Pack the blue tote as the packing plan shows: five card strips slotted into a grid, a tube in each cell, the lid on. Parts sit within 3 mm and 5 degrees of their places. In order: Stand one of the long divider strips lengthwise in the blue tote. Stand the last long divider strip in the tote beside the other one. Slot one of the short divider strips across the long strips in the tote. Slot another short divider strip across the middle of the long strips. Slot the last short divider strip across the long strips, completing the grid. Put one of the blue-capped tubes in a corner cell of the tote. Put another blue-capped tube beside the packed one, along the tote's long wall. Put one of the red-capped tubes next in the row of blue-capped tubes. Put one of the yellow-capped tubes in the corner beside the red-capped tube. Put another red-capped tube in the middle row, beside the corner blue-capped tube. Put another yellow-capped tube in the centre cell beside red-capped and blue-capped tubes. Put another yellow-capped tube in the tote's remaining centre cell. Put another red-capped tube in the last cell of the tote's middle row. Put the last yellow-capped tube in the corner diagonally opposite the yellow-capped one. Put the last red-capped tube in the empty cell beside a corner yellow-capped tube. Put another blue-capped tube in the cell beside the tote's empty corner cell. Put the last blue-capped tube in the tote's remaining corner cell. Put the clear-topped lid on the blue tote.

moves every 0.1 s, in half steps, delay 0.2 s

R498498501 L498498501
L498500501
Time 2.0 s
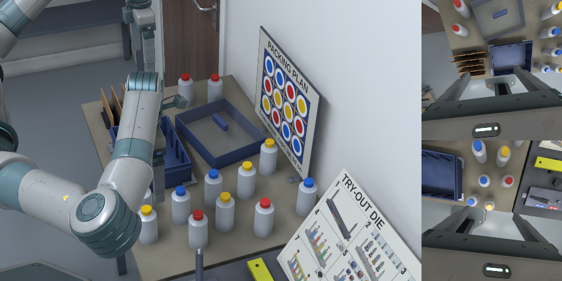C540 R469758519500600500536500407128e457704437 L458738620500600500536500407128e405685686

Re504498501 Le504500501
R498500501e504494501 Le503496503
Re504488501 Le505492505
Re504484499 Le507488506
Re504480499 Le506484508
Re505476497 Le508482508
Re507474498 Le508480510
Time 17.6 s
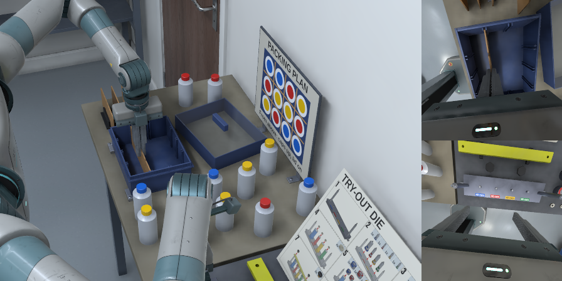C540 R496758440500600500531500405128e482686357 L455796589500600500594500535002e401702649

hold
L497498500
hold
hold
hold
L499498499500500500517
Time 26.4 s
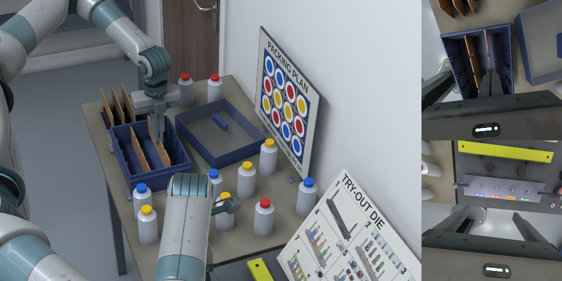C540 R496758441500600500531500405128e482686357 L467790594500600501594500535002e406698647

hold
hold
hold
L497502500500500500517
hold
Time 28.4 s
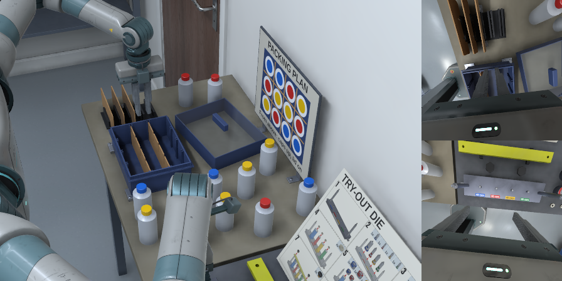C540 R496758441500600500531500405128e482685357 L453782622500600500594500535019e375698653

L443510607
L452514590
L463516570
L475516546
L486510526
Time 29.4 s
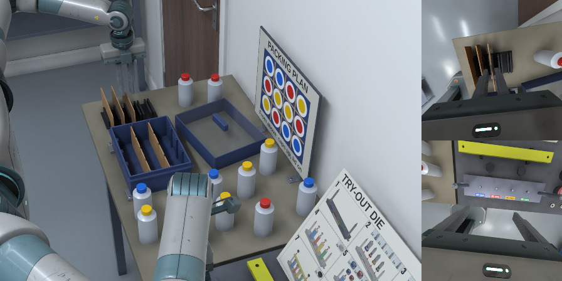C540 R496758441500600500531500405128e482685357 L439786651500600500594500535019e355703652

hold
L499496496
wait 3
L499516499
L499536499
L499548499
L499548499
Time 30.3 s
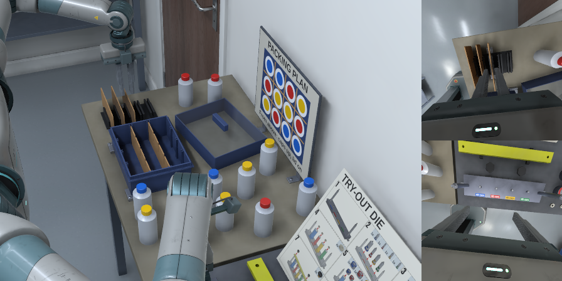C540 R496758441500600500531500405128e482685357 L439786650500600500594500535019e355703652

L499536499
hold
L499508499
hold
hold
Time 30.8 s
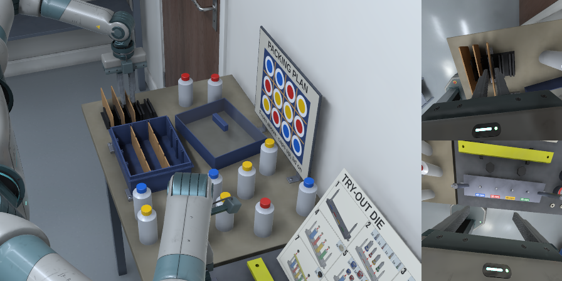C540 R496758441500600500531500405128e482685357 L439795651500600500594500535019e357704652

L499498499500500500481
hold
hold
hold
L500492497
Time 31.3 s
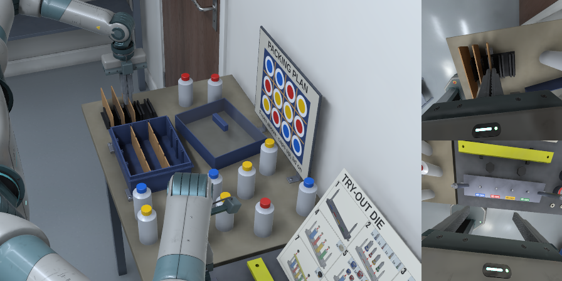C540 R496758441500600500531500405128e482685357 L439795651500600500594500535002e357704652

L500468497
L499438499
L497402497
L499382496500504500500
L505394474500518500500
Re501502501 L514422452499534501500e523478503
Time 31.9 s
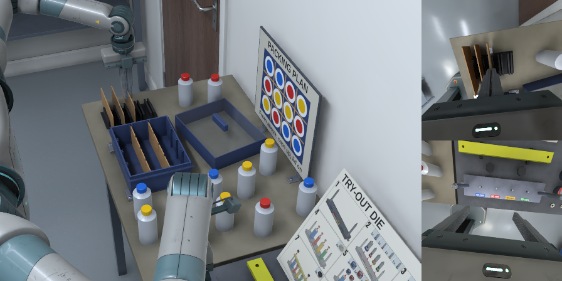C540 R496758441500600500531500405128e482685357 L439787651500600500594500535002e355703652

L523452430499544501500
L530470420500550500500
L530482415500552500500
L530488412500554500500
L527490412500554500500
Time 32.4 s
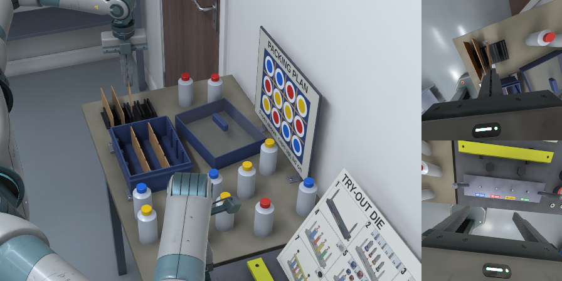C540 R496758441500600500531500405128e482686357 L443772642500600500599500515002e358700652

L530492412499554501500
L530494412499552501500
L530494412500552500500e572478498
L530496412500552500500
L530496412499552499500
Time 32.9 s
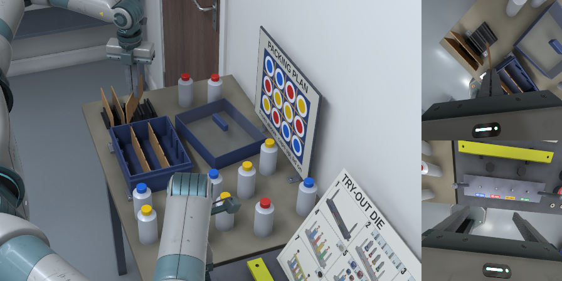C540 R496758441500600500531500405128e482686357 L449771625500600500598500478002e369697653

L530498412499552499500
L530498412499554499500
L530500412500554500500
L530500412500552500500e590482482
L530502412499552501500
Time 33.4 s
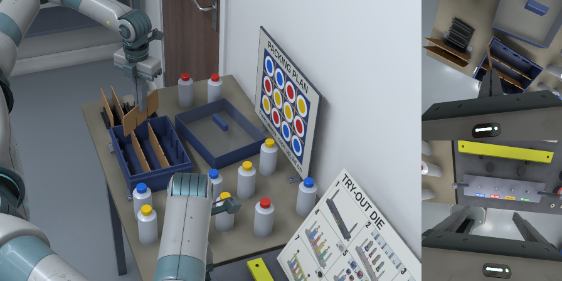C540 R496758441500600500531500405128e482686357 L455770607500600501583500445002e384693652

L529504413499552501500
L529506413497552500500
L529510413499552499500
L524514423499548499500
L520518436500542500500e570498474
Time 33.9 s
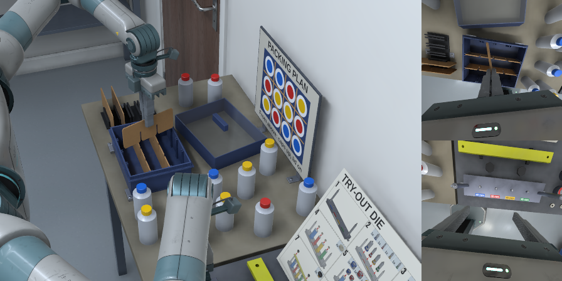C540 R496758440500600500531500405128e482686357 L462771590499600500558501419002e401691648

L512514459500528500500
hold
hold
hold
hold
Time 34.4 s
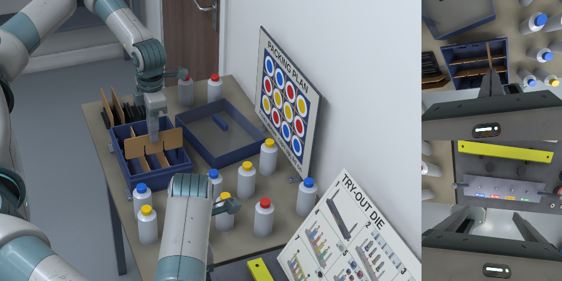C540 R496758440500600500531500405128e482686357 L466774579500600500536501407002e414690643

hold
hold
L499500501
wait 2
L497508503
L496520504
L494536503
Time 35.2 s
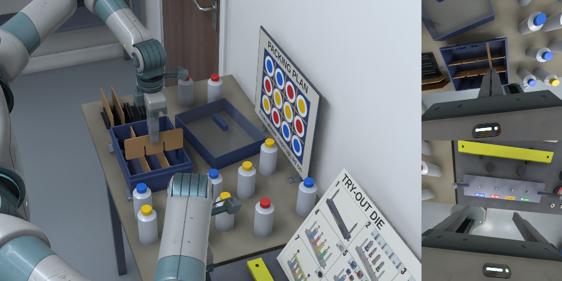C540 R496758440500600500531500405128e482686357 L466774579500600500535500406002e414690643

L496550501
L497562500500500497500
L499568499
L497568500
L499566499e513536496
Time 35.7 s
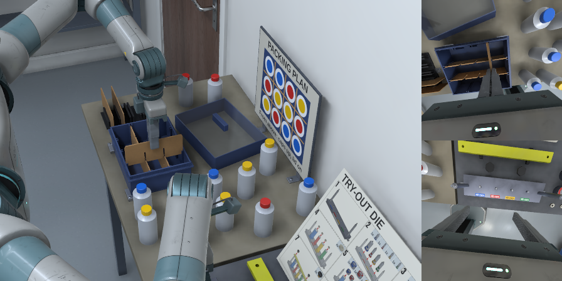C540 R496758440500600500531500405128e482686357 L466782579500600500535500406002e414695644

L497556500e511528497
L497544500e511522497
L497526500
L497514500
hold
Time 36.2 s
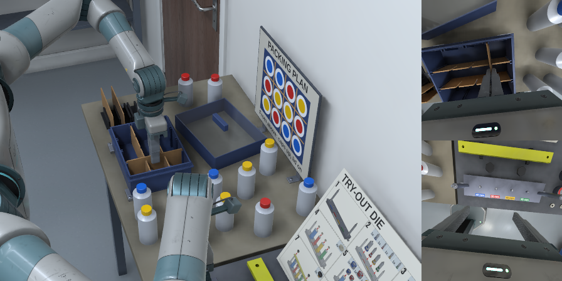C540 R496758441500600500531500405128e482685357 L466793579500600500535500406002e416701643

hold
L497498500
hold
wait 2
L497498500500500500517
hold
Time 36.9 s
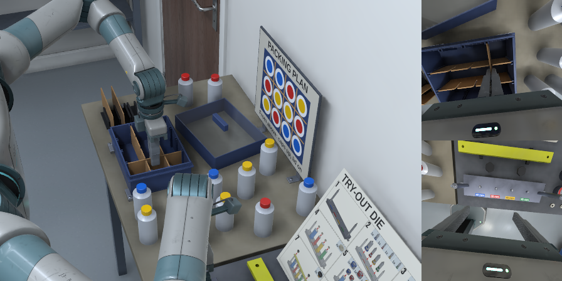C540 R496758440500600500531500405128e482685357 L466796579501600500535500406002e416702643

hold
hold
hold
L500476500
L499448501
L492432514500490500500
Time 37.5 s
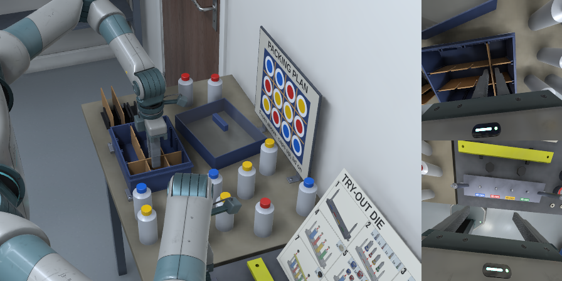C540 R496758440500600500531500405128e482685357 L465796579500600500535500406019e416702643

L482436530500476500500
L471452550500464500500
L465468564500456500500
L461480571500452500500e417496528
L460488575500452500500e418494524
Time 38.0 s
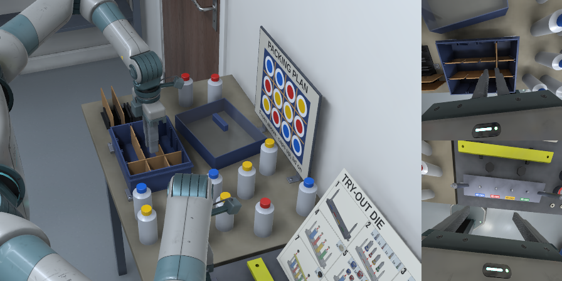C540 R496758440500600500531500405128e482685357 L463785584501600500547500412019e410697646

L460492575500452500500e414498522
L460492575500450500500
L460494575500450500500
L460494575500450500500
L460496575500452500500
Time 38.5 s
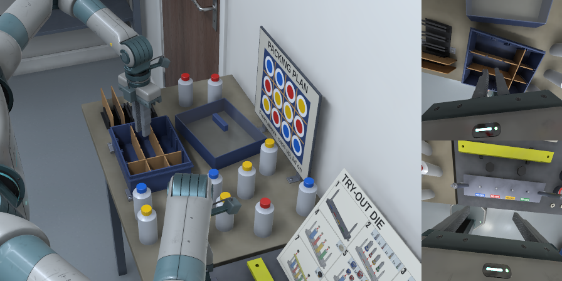C540 R496758440500600500531500405128e482685357 L456783599501600500573499432019e392697651

L460498575500452500500
L460498575501452501500
L460498575501450501500
L460500575501450501500e432504501
L460500575500450500500
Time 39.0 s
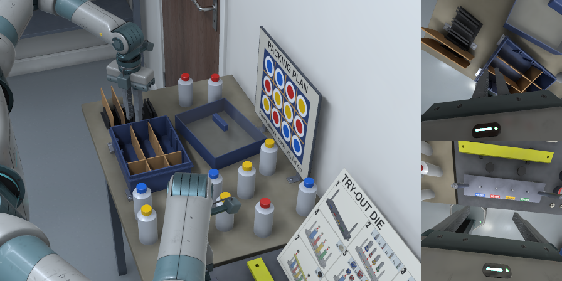C540 R496758441500600500531500405128e482686357 L448782614500600500592500460019e375699653

L459500577500452500500
L459502574500452500500
L459504574500452500500
L459504574501452501500
L460506575501450501500
